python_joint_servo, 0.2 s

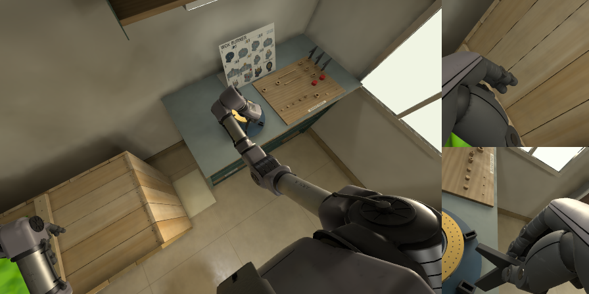R joints 28 1 68 -35 -111 107, 500 -382 233, 0 -1 -100, -44 -90 1, 2, tips 14 37 124, 21 54 125, 5 54 126, -12 43 55, -28 41 51. L joints 12 37 99 23 -105 0, 410 524 292, -54 21 -81, -84 -13 52, 96, tips 15 12 123, 26 -105 124, 5 -106 125, -16 -106 122, -40 -102 103. Torso joints 786. Base. Camera 208 -29 943, 31 -19 -93, -53 -85 0
right.servo_j([0.487, 0.015, 1.192, -0.609, -1.930, 1.875])
right.gripper.move(0.002)
right.move_thumb(0.014, 0.037, 0.124)
right.move_index(0.021, 0.054, 0.125)
right.move_middle(0.005, 0.054, 0.126)
right.move_ring(-0.012, 0.043, 0.055)
right.move_little(-0.028, 0.041, 0.051)
left.servo_j([0.209, 0.653, 1.721, 0.408, -1.834, 0.005])
left.gripper.move(0.096)
left.move_thumb(0.015, 0.012, 0.123)
left.move_index(0.026, -0.105, 0.124)
left.move_middle(0.005, -0.106, 0.125)
left.move_ring(-0.016, -0.106, 0.122)
left.move_little(-0.040, -0.102, 0.103)
torso.move(0.786)
base.move(0.000, 0.000, 0.000)

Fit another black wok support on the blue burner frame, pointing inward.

right.servo_j([0.479, 0.024, 1.111, -0.597, -1.847, 1.904])
right.gripper.move(0.000)
right.move_thumb(0.019, 0.067, 0.110)
right.move_index(0.020, 0.038, 0.117)
right.move_middle(0.005, 0.037, 0.117)
right.move_little(-0.028, 0.041, 0.050)
